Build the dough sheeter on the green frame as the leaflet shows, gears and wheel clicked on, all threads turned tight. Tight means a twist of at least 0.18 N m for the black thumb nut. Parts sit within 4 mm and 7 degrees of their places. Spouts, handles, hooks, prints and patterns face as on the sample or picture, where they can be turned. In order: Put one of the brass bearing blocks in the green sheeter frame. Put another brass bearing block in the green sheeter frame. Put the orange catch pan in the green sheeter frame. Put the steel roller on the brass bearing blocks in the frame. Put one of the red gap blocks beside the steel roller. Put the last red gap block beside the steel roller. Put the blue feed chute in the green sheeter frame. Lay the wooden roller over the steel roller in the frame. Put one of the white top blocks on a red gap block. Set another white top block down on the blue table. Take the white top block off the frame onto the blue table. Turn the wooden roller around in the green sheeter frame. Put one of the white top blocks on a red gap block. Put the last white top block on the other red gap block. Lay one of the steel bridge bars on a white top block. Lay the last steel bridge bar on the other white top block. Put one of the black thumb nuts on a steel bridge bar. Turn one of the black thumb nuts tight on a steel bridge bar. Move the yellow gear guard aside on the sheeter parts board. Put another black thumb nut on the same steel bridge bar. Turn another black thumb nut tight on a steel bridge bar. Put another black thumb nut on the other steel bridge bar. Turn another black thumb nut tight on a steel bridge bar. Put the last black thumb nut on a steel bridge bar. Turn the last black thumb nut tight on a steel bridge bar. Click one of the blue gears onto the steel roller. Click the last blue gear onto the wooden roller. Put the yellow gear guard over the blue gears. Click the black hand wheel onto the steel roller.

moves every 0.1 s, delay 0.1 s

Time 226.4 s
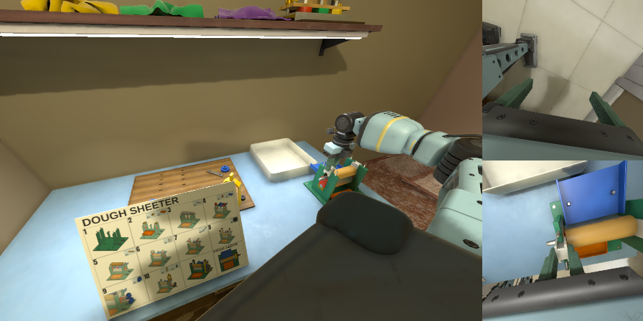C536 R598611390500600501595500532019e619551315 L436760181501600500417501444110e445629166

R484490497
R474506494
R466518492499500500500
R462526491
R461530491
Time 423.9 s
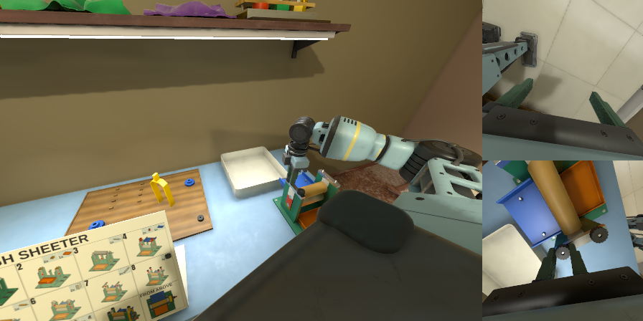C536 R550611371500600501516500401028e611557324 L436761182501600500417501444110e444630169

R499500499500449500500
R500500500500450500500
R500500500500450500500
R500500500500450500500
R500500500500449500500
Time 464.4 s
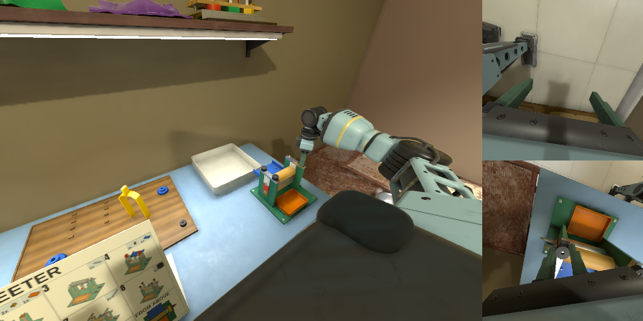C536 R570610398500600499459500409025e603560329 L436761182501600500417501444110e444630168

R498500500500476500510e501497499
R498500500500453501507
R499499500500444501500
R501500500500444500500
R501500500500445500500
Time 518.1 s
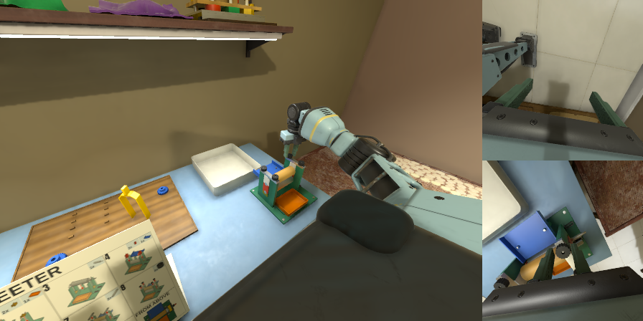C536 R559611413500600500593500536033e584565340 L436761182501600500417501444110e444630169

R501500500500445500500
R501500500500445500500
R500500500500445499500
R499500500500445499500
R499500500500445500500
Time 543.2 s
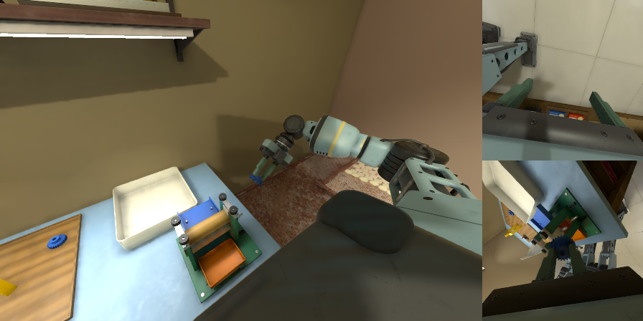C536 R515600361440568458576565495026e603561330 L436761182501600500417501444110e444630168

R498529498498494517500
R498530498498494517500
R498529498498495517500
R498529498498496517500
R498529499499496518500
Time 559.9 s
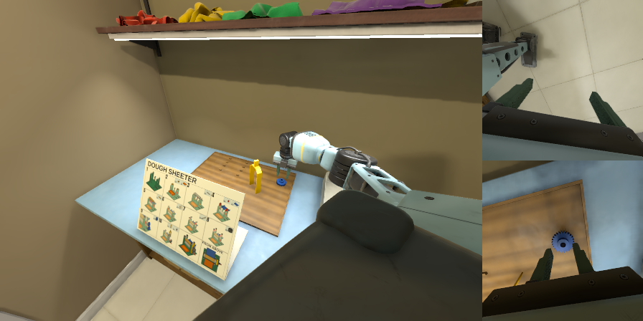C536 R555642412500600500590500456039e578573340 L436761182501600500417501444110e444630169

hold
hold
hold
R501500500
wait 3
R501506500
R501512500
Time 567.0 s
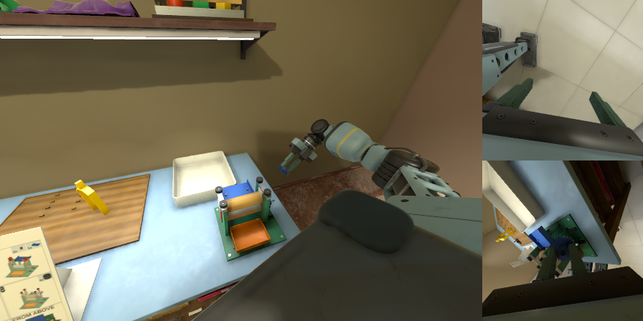C536 R549612391435572476576564485025e602567329 L436761182501600500417501444110e444630169

R497511484500496518500
R496511484501496519500
R496512484501496519500
R495511484501496519500
R495511484502497519500
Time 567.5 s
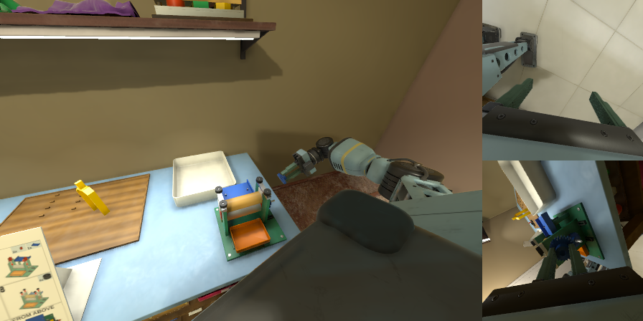C536 R547619382416545471549587492025e605575324 L436761182501600500417501444110e444630169

R495511484502497518500e497523492
R494510484502498519500e494529490
R493509484502498519500e491532489
R493508485502499517500e490530489
R492507487502499515500e489527490
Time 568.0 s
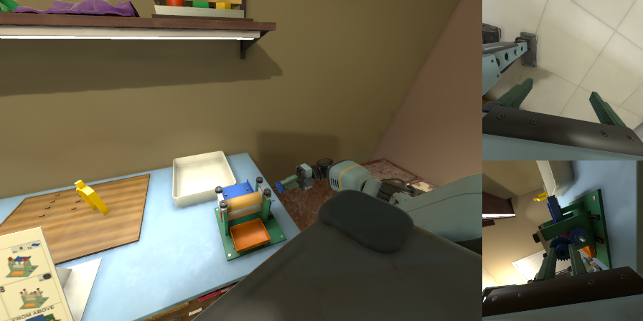C536 R543625373406514468516599498025e602590319 L436761182501600500417501444110e444630169

R492503492502500512500e490520493
R493502495501500508500e492513496
R495500497e495508497
R495500498e498506497
Re499504498
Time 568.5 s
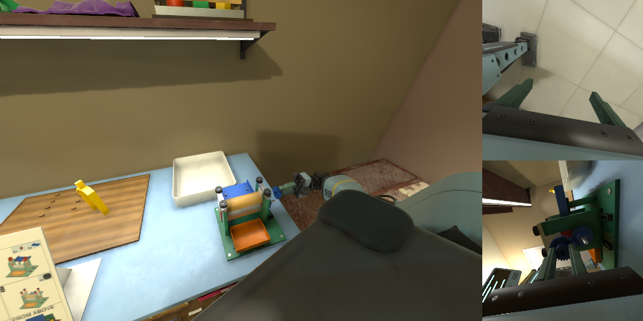C536 R540626370405500468500600500025e598597316 L435761182501600500417501444110e444630169

R498500499
hold
hold
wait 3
R499500501
hold
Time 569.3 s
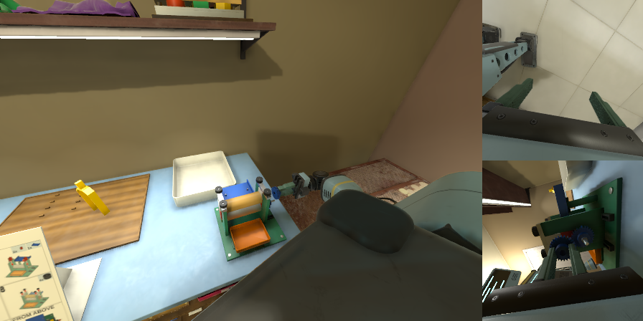C536 R539626369405500468500600500025e598598315 L436761182501600500417501444110e444630169

hold
hold
R498499499500500501500
R496499498
R496499498
R496499498
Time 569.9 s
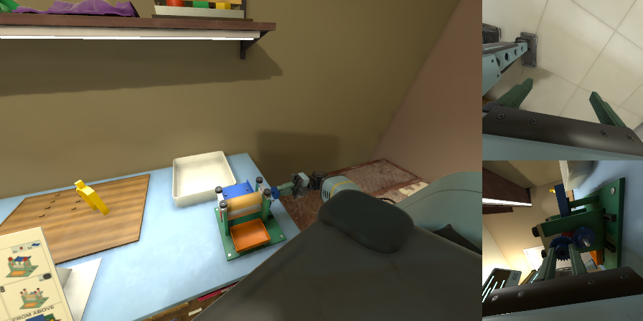C536 R538626369405500468500600500025e598598315 L436761182501600500417501444110e444630169

hold
R499500500
hold
R499500500
hold
hold
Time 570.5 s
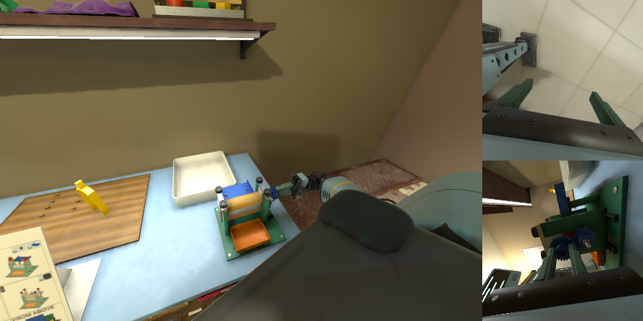C536 R537626369405500468500600500025e598598315 L436761182501600500417501444110e444630169

hold
R500500499
R498500498
R497499498501500500500
R495499498
R495500498e497506497
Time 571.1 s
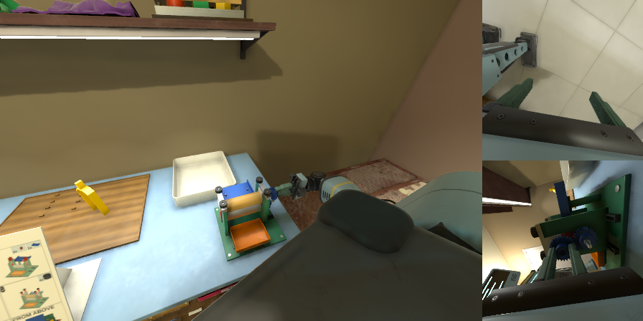C536 R536626368405500468500600501025e599598314 L436761182501600500417501444110e444630169

R495500498e496508496
R495500498e497506497
Re499503499
R499500500
hold
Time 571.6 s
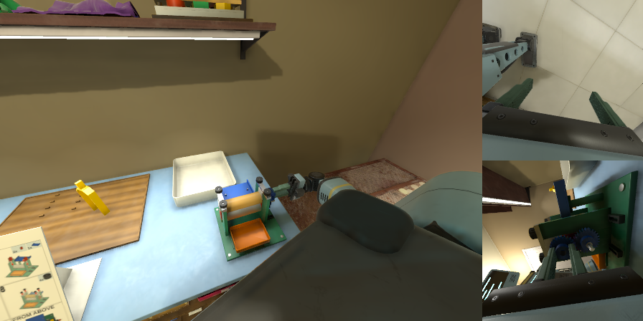C536 R534626367405500468500600501025e598601313 L436761182501600500417501444110e444630169

hold
R495500498
R490500496
R490500496
R492500498
R494500498
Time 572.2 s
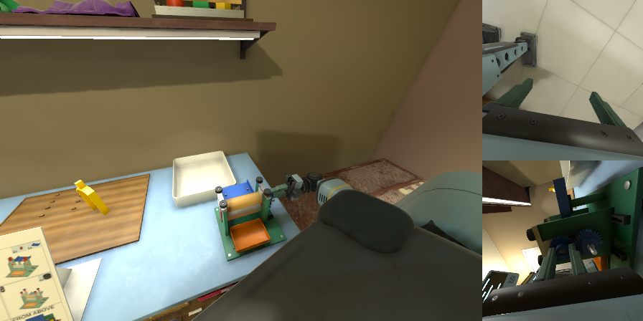C536 R530626366405500468500600501025e598602312 L436761182501600500417501444110e444630169

R493500497
R491500497
R489500496
hold
hold
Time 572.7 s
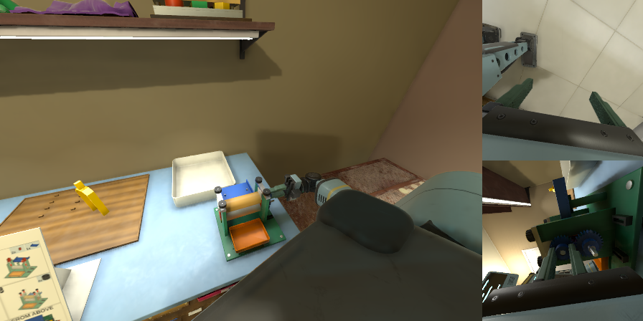C536 R529626366405500468500600501025e597602311 L435761182501600500417500444110e443630169

R486499495
R483499494
R481500493
R480499492
R481499492
hold
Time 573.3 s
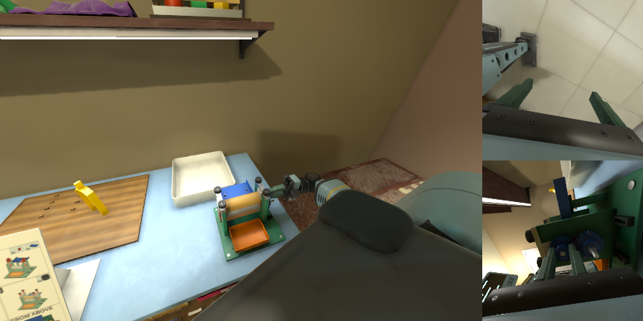C536 R528626366405500469500600501024e597602311 L435761181500600500417500444110e442630169

hold
R491500496
R499500499
R502499500
R503500501
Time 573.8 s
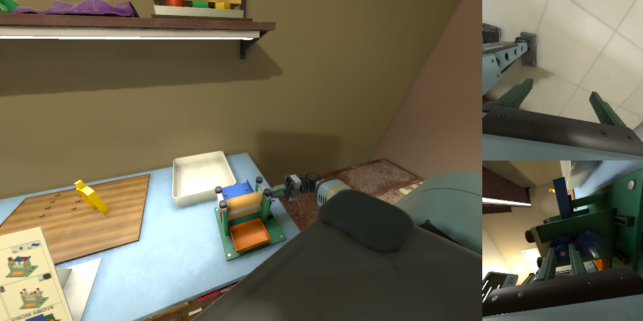C536 R529626366405500469500600501024e598602311 L436761182501600500417501444110e444630169

R503500501
hold
hold
R502500500500499500511
hold
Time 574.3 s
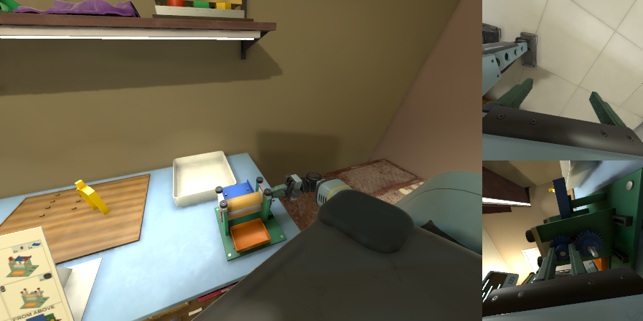C536 R530626366405500468500600501024e598602312 L436761182501600500417501444110e444630169

hold
hold
R501499500
R508500503
R516500506
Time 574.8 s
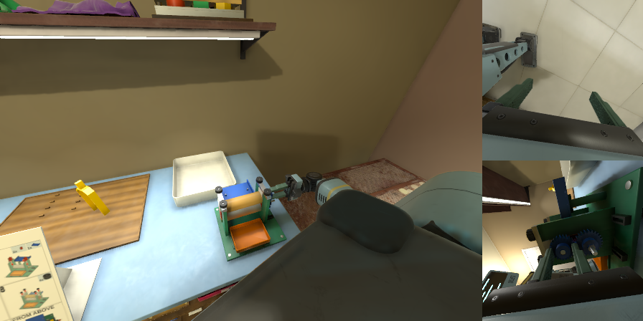C536 R531626366405500467500600501035e597602312 L436761182501600500417501444110e444630169

R523500511499500497500
R525500515498500492500
R511497520497501487500
R493495522496501484500
R480493520496501482500e497483515
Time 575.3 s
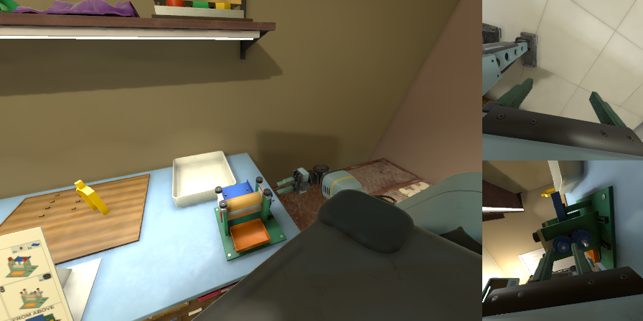C536 R539625374406512468514599497035e597597317 L436761182501600500417501444110e443630169

R475492516497502481500e500483513
R474491512497503481500e501484510
R473491510497504482500
R473490509497505482500
R473490507497505482500
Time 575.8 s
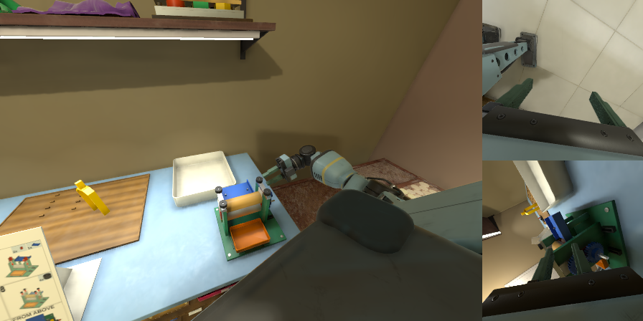C536 R525620382414542471547588489035e596589324 L436761182501600500417501444110e444630169

R473489506497505482500
R473489506497506482500
R473488506498506482500
R473488505498506482491
R473488504499507482500
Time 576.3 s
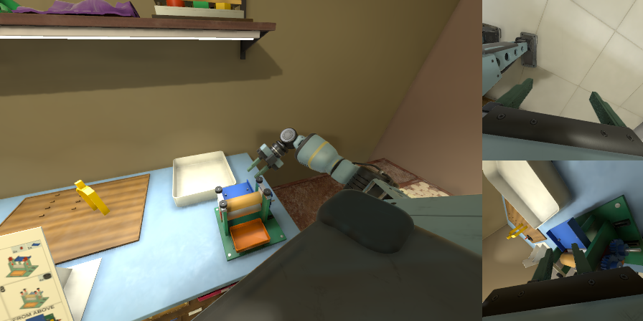C536 R509614386433570477574563477034e587581333 L436761182501600500417501444110e444630169

R474488504499508483500
R474488504500508483500
R474488505500508483500
R474487505501509483500
R474487504501509483500
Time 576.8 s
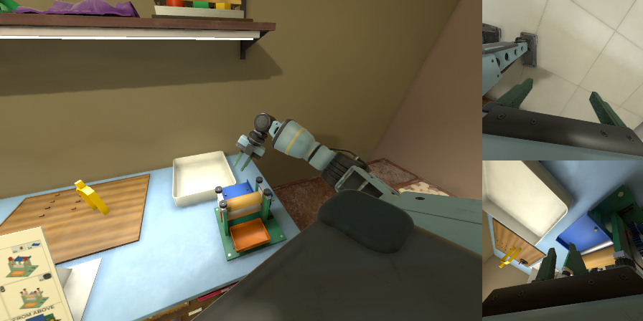C536 R496608388453587484585539465026e574576340 L436761182501600500417501444110e444630169

R474487503502509483500
R474487503502510483500
R474486503503510484500
R475486503504510484500
R476486501504509485500
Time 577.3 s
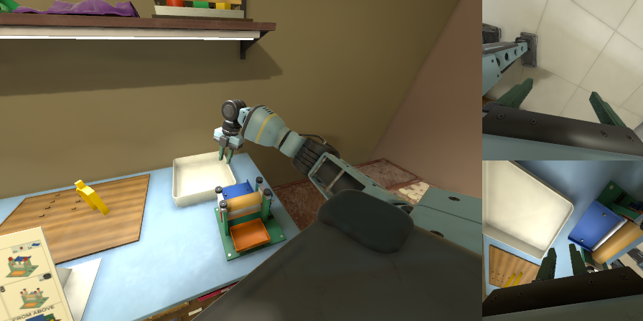C536 R482600389481598493586513450026e552567345 L436761182501600500417501444110e444630169

R478486500504508487500
R484490500503506490500
R491494500502504494500
R496498500502502497500
hold
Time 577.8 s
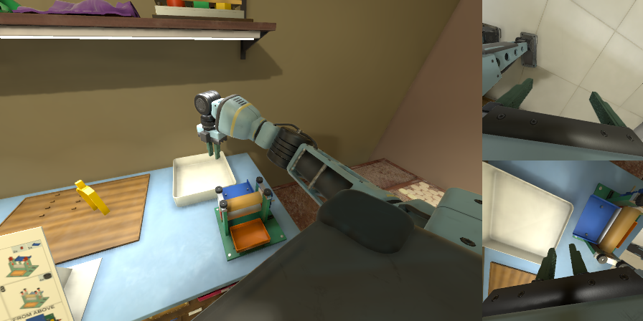C536 R473595389499600499580500441026e533558343 L436761182501600500417501444110e444630169

R500500500500500500500
R500500500
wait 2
B502502501
B504506503
B507510505
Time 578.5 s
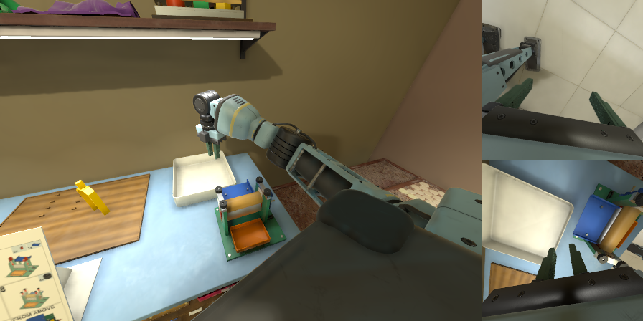C536 R473595389500600500580500440026e531557343 L435761182501600500417501444110e443630169

B510515507
B513519509
B516522511
B518525512
B520528513
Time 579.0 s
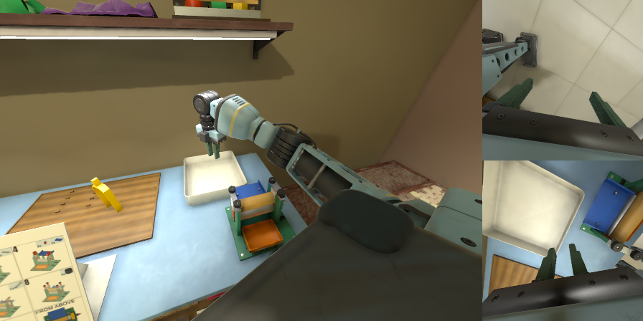C536 R473595389500600500580500440026e532557343 L435761182501600500417501444110e443630169

B521531515
B523534516
B524535517
B525536517
B526538518
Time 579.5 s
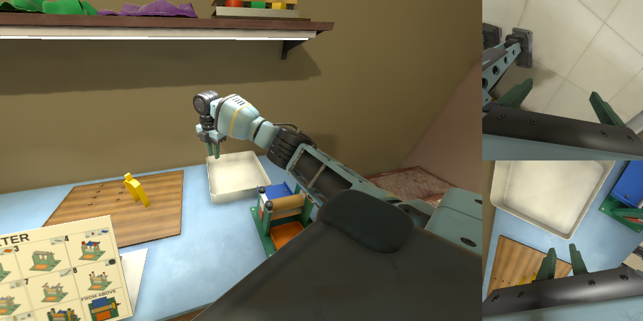C536 R473595389500600500580500440026e529557343 L436761182501600500417501444110e442630169

B527538518
B526538518
B526538518
B525537518
B524535517
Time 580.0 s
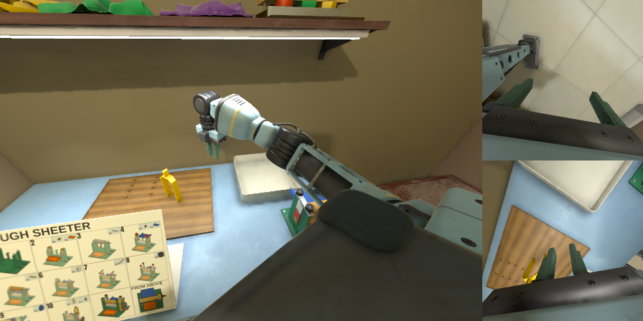C536 R473595389500600500580500440026e532557343 L436761182501600500417501444110e444630169

B523533516
B521530515
B519528513
B518525512
B516522510
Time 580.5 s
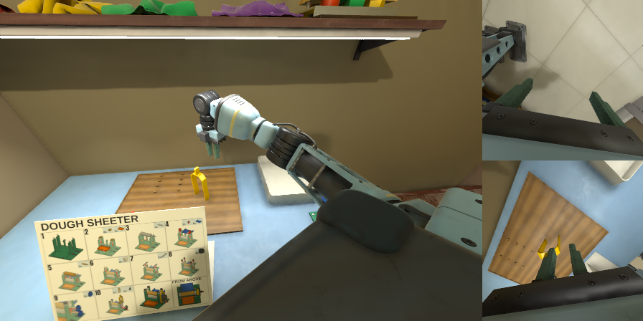C536 R473595389500600500580500440026e532557343 L436761182501600500417501444110e444630169

B513518509
B509514507
B507510505
B504506503
hold
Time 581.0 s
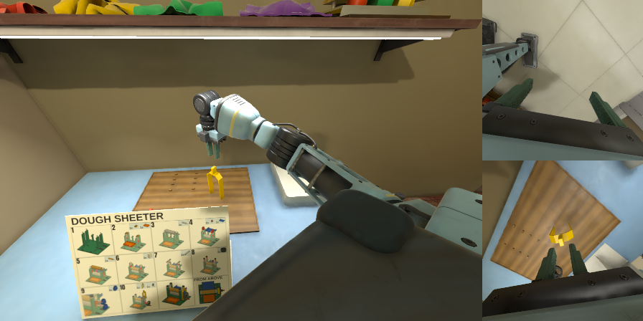C536 R473595389500600500580500440026e532557343 L436761182501600500417501444110e444630169

hold
hold
hold
hold
hold
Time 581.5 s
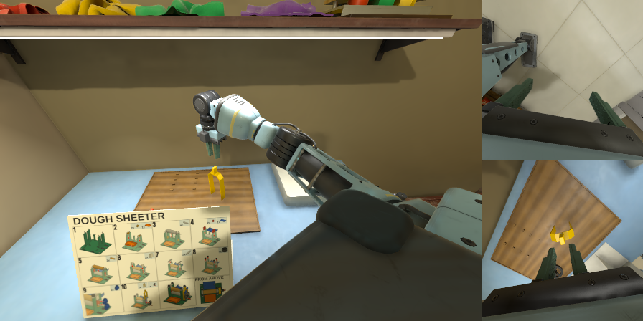C536 R473595389500600500580500440026e532557343 L435761182501600500417501444110e443630169

hold
R499507499
R497514498
R497516499
R498513500
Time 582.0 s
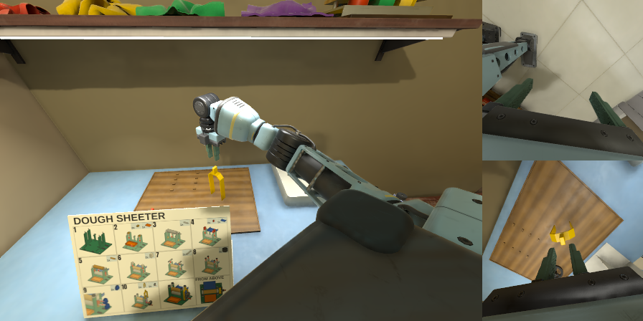C536 R472598389500600500580500440026e532559343 L436761182501600500417501444110e444630169

R500509500
R500506499
R500503500
hold
hold
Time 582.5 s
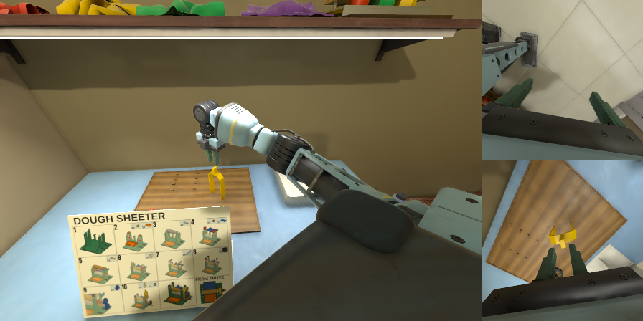C536 R472603389500600500580500440026e532561342 L436761182501600500417501444110e444630169

hold
R501508500500499500500
R501517500
R501522500500499500500
R500521500
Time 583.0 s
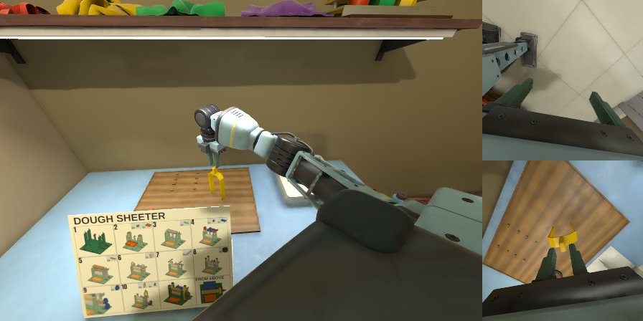C536 R472608389500600500581500441026e532563342 L436761182501600500417501444110e444630169

R500516500
R500510500
R500505500
hold
hold
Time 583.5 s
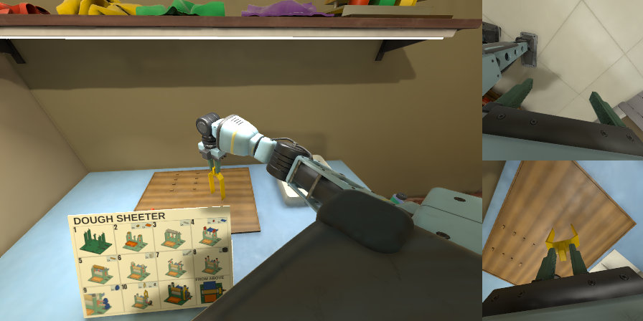C536 R472614389500600500581500442026e532567342 L436761182501600500417501444110e444630169

R500499500500500500474
hold
R500500500
hold
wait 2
R501494499500499500500
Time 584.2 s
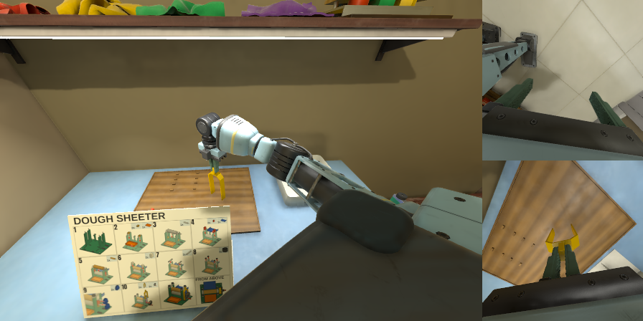C536 R472614389500600500581500442010e532567342 L436761182501600500417501444110e444630169

R502487498500496500500
R508483492500491500500
R516485485500486500500
R522488480499483500500e535502506
R524491477499482500500e535502504
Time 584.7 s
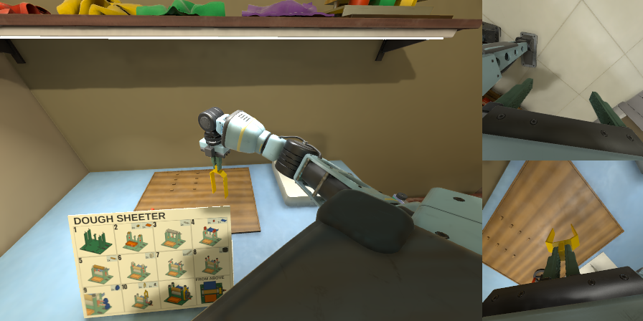C536 R477607384500600501590501456010e539567343 L436761182501600500417501444110e444630169

R524494476499482499500e534503502
R524496475499482500500e533502501
R525498476499482500500e535497500
R526496476499481500500e534493499
R525497476499481500500e532495498
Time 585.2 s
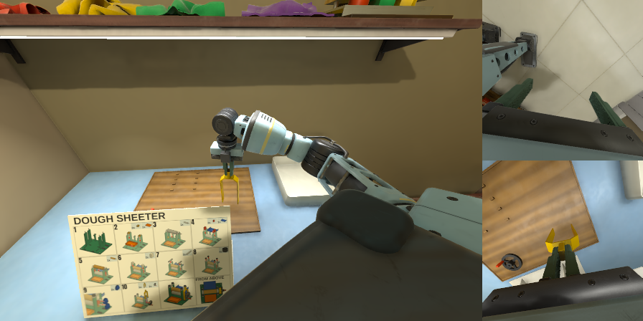C536 R490604372500600501599501488010e558567345 L435761182501600500417501444110e443630169

R525499475499482499500
R525497476499482499500
R524495477499482500500
R524497476499482500500
R525497476500482500500
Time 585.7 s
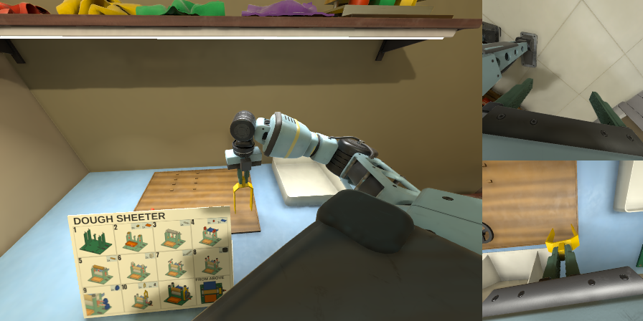C536 R504602358500600500597500524010e575565342 L436761182501600500417501444110e444630169

R525496476500482500500
R524497476499482500500
R523498478499483500500
R521497481499485500500
R515498485499489500500
